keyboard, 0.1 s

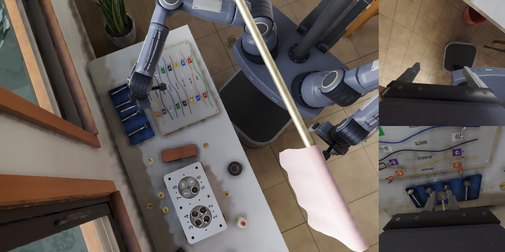R -206 1274 341, -16 99 -6, 34 0 -94, 26. L 495 1151 160, 0 100 0, -72 0 69, 110. Base. Camera 1365, 0 98 19, 100 0 0

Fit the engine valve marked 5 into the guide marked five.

R> d12 r10 s10 i1 e5 l3 x26
